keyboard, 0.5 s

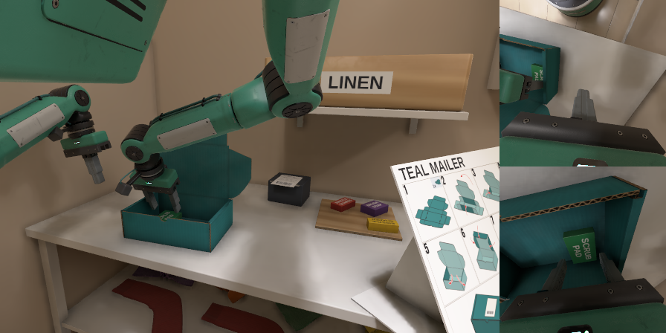R -229 322 766, 11 91 39, -96 0 27, 61. L -402 245 763, 22 98 3, -94 20 26, 0. Base. Camera 377, 0 26 97, 100 -2 0

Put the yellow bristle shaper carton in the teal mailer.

R> d63 r51 s33 z31 L> z2
